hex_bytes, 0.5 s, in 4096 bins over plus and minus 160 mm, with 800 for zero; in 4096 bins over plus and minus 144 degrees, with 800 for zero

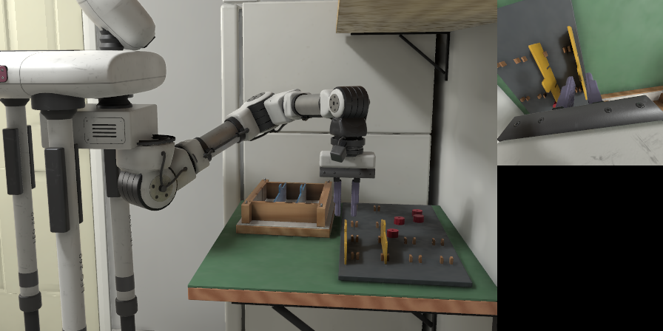R 200 320 1214, -1 100 1, -99 -1 14, 21. Base. Camera 1303, 0 18 98, 100 1 0

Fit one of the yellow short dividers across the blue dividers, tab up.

8027F38E6800800800CE0800800800
